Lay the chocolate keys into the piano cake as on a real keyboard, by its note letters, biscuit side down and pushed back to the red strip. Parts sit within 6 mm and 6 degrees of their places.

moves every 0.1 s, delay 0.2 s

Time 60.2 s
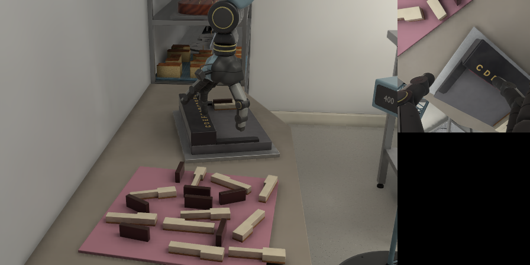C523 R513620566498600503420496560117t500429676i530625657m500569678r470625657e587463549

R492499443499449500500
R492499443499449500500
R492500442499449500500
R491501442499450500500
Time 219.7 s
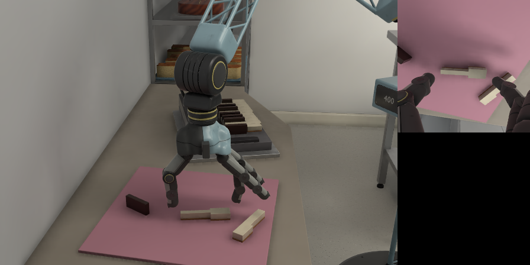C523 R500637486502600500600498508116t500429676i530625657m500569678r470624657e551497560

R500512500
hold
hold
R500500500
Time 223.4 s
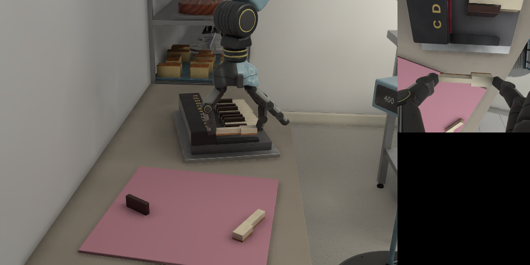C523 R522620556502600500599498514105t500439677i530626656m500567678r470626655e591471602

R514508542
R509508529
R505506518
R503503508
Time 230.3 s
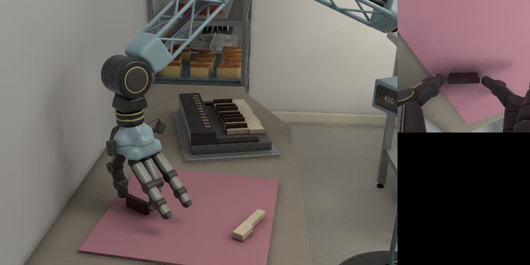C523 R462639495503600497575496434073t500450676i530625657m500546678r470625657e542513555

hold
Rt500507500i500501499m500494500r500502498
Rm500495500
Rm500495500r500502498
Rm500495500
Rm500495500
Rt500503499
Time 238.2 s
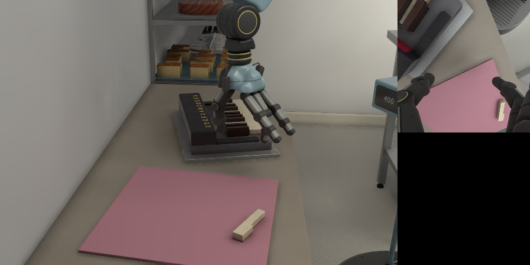C523 R525620542506600495570492429116t500429676i530625657m500569678r470625657e589466587

R500500454500528500500
R500500455501527500500
R500501455501527500500
R500501455501527501500
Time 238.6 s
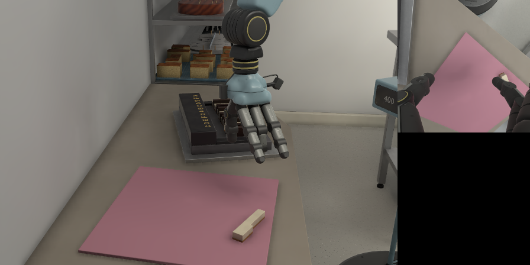C523 R525620522503600494534494406116t500429676i530625657m500569678r470625657e587464570

R500502456500527501500
R500505457500526500500e494504466
R500509457501526500500e491507466
R500511457501526500500e492509463
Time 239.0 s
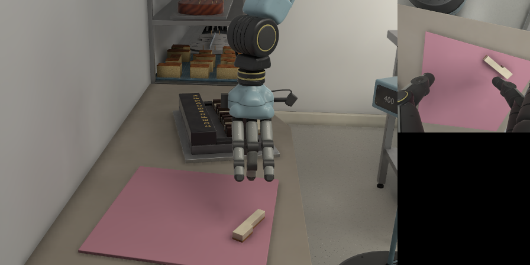C523 R525621503500600495495495400116t500429676i530625657m500569678r470625657e585464553

R500515458501525500500e492511459
R500519458500525500500
R500519465500521500500
R500514475500515500500
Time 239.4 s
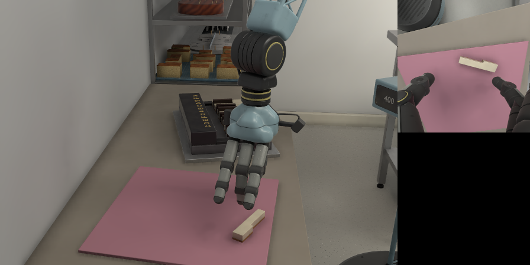C523 R525628483499600497454497411116t500429676i530625657m500569678r470625657e581469533

R500506487500508500500
R500502496500503500500
hold
hold
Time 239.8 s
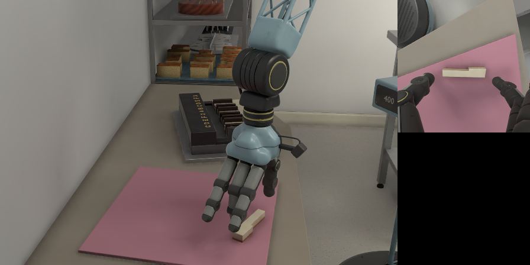C523 R525632476499600498441498419116t500429676i530625657m500569678r470625657e579472526

R498507501
R497515502500499500500
R497521501
R498521501
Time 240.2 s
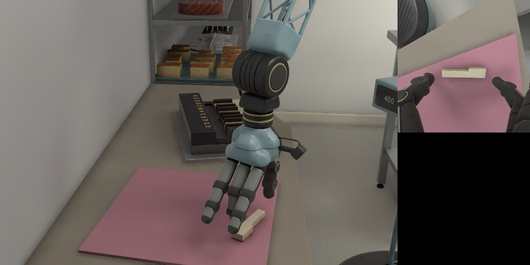C523 R524635476499600498442498419116t500429676i530625657m500569678r470625657e577474525

R500518501
R500512500
R500505500
R500501500
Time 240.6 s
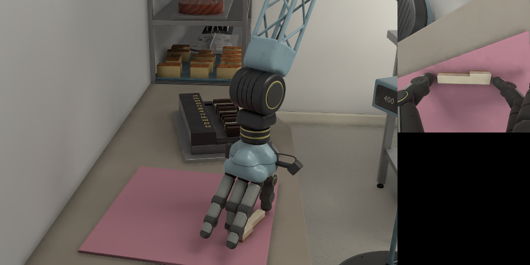C523 R524642476499600498442498419116t500429676i530625657m500569678r470625657e573478523

hold
hold
Rt500505500i500501499m500493501r500502498
hold
Rt500505500m500493501r500502498
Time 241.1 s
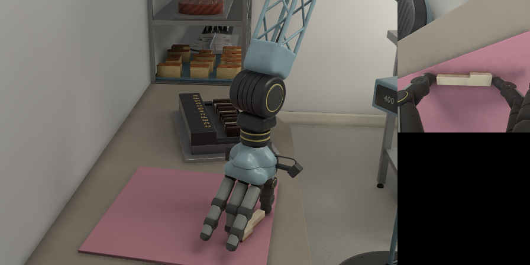C523 R524642476499600498442498419115t500430676i530625657m500568678r470625657e573478522

Rt500505500m500493501r500501499
Rt500506500m500493500
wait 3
Rm500493501
hold
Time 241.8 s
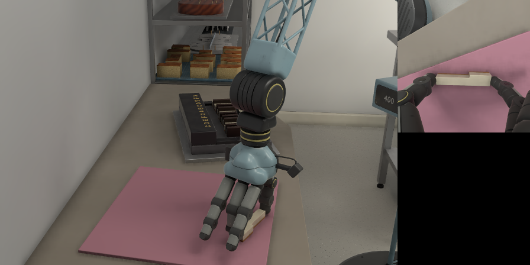C523 R524642476499600498442498419106t500434676i530626656m500563679r470627655e573478522

hold
R500493500
R500484500
R500471502500502500500
R501461506500506500500
R501458514500515500500
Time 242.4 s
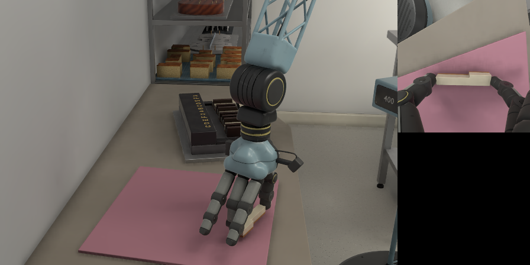C523 R524636476498600498441498419106t500434676i530626656m500563679r470627655e577475525

R502463523500524500500
R503476533500535500500
R504488540500544499500
R504496545500549499500
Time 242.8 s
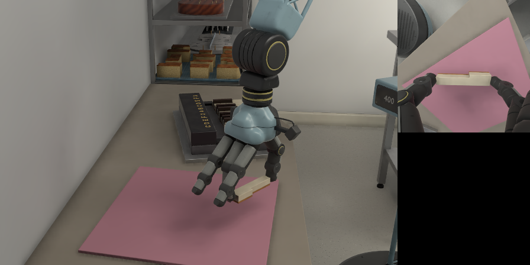C523 R525621485497600498418497443106t500434676i530626656m500563679r470627655e589465530

R503499546500550500500
R505500547500551500500
R505500548501551499500
R504500548501551499500
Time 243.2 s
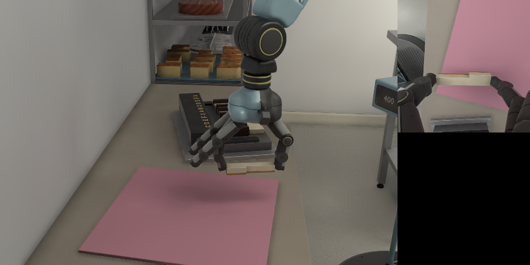C523 R526620504497600500401497514106t500434676i530626656m500563679r470627655e595461531

R504500547501551500500
R505500547501552500500
R504500547501552500500
R504500547501551500500
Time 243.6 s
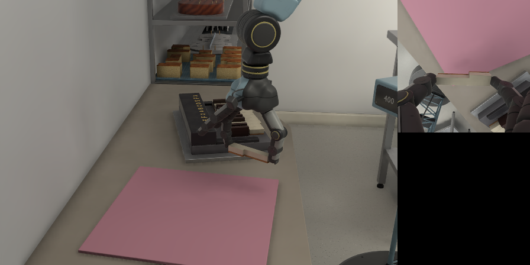C523 R528620522498600501430498572106t500434676i530626656m500563679r470627655e598459531

R504500547501551500500
R505500548500551500500e497501504
R504500548500551500500e495502504
R504500548501551500500e493503502
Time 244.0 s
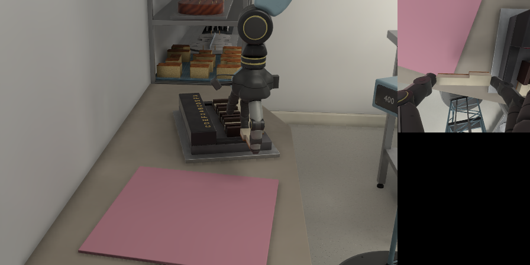C523 R530620544500600502509498600106t500434676i530626656m500563679r470627655e598459532

R504500547501551499500e491505499
R505501547501551499500
R504502546501549500500
R504505540501543500500
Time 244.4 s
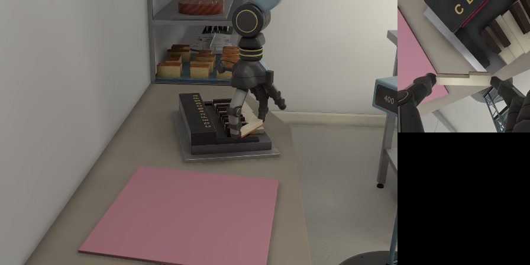C523 R532620564502600501575498566106t500434676i530626656m500563679r470627655e595461533

R503507532501535500500
R502508523501524500500
R501506514501514500500
R501503507501506500500
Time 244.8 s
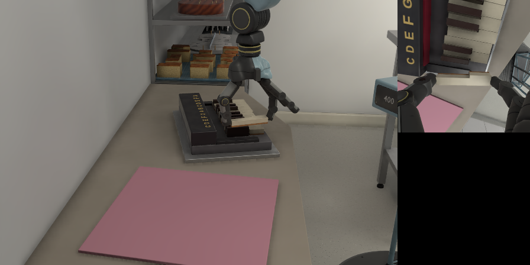C523 R533623577503600500598497522106t500434676i530626656m500563679r470627655e590464532

hold
R500499499500500500500
hold
R500500500
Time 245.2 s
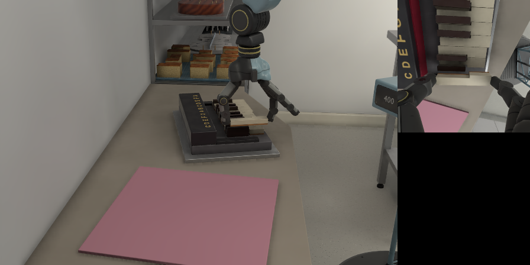C523 R533624580503600501599497513106t500434676i530626656m500563679r470627655e587465532

R500501500
R499503499499500500500
R498505499
R499507500
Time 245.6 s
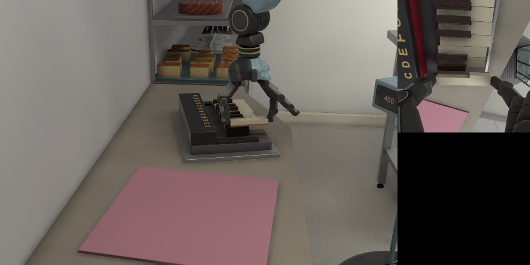C523 R533624580503600500599497513106t500434676i530626656m500563679r470627655e586466533

R500512500
R501517500
R500518500
R500514500
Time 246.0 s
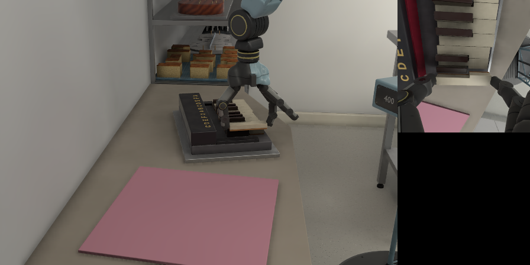C523 R533629580503600500599497513106t500434676i530626656m500563679r470627655e582468533

R500509500
R500504501
R500501500
hold
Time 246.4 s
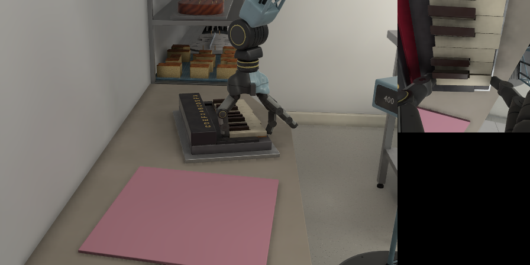C523 R532634580503600500599497513106t500434676i530626656m500563679r470627655e579470534

hold
R500500500
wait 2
Rt500494499m500506499
Rt500493499m500507499
Rt500492499m500507499
Rt500496500
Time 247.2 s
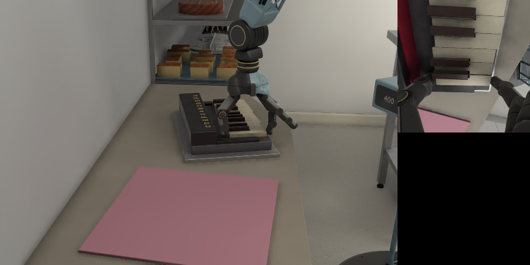C523 R532634580503600500599497513109t500432675i530626656m500565679r470627655e579470534

Rm500502500
Rt500501501
Rt500502501
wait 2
R501497500499500504500
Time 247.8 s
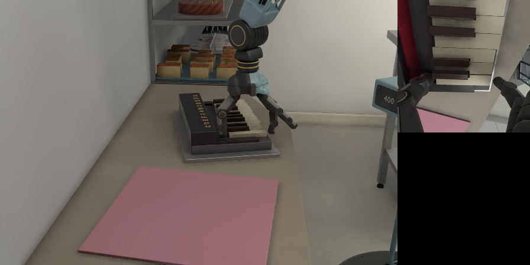C523 R532634580503600500599497513119t500428676i530626656m500571678r470627655e579470534

R502494500499500508500
R503489501499500512500
R504487501498500515500e530476533
R505488504498500514500e528479535
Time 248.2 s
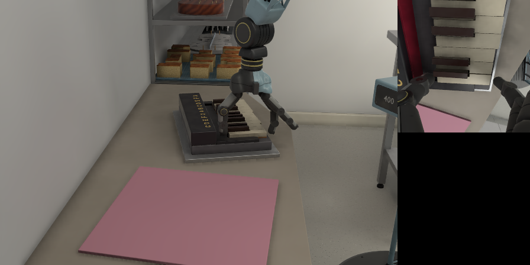C523 R533632579493600498599507513119t500429676i530626656m500571678r470627655e585465540

R505492507499500511500e523485533
R504494508499500510500e519489532
R503495513499500508500
R503496520499500506500
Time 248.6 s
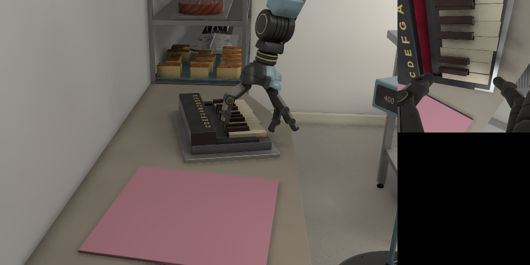C523 R534628582475597497596525513119t500429676i530626656m500571678r470627655e595458554

R500499520
R499500515
R499500508
hold
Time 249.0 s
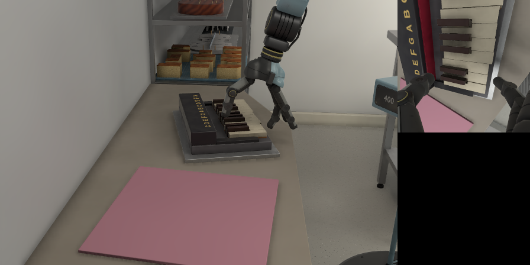C523 R534627589470595496594531513119t500429676i530626656m500571678r470627655e596457562

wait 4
Rr500499501
Rt500495501i500493506m500504501r500492507
Rt500490502i500480515m500511501r500480515
Rt500485502i500470520m500515501r500475518
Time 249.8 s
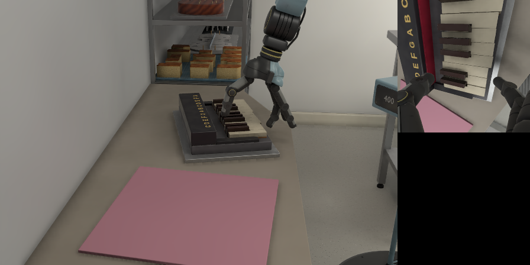C523 R534627590470595496594530513119t500429676i530626656m500571678r470626655e596458562

Rt500487500i500472516m500509500r500474515
Rm500509499r500480510
Rt500493498r500488505
hold
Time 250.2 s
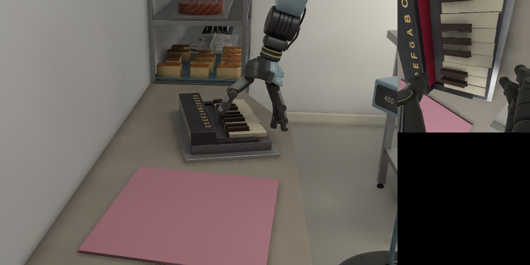C523 R534627590470595496594530513147t500415678i530599674m500585679r470602673e596458562

Rt500496499
R498500500i500499501
R493500499t500499500
R487500498
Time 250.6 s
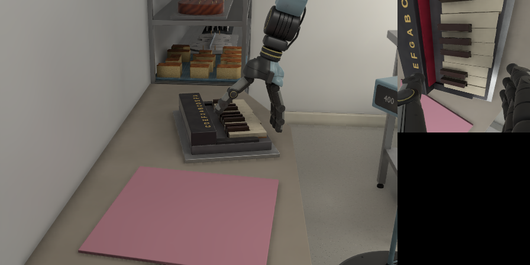C523 R534627590470595496594530513152t500408676i530591677m500591678r470591678e596458562

R483500497
R481500497
R481500498
R483500498
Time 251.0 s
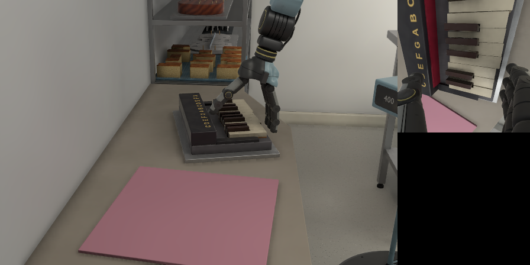C523 R528627589470595496594530513152t500407676i530591678m500591678r470591678e593459559

R483499498500500501500
R484499498
R486500498
R490500499
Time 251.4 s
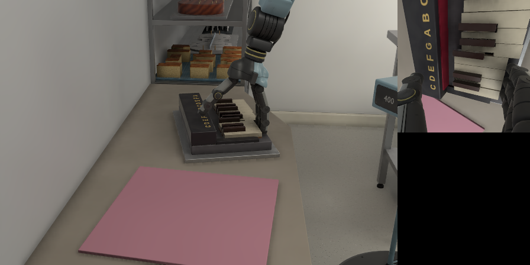C523 R521627588470595496594531513152t500407676i530591678m500591678r470591678e589461557

R493499499
hold
R499500500
hold
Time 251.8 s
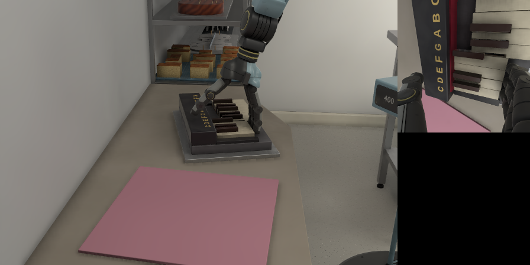C523 R517627588470595496594531513152t500407676i530591678m500591678r470591678e587462556

hold
hold
R509500501i500499500
R519500502
R527500505
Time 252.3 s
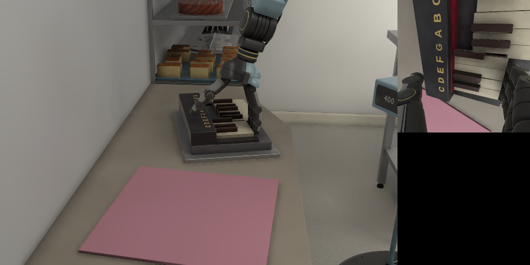C523 R518627588470595496594531513152t500407676i530591678m500591678r470591678e588462556

R528500508
R520500517i500501500
R511500527
R502501538
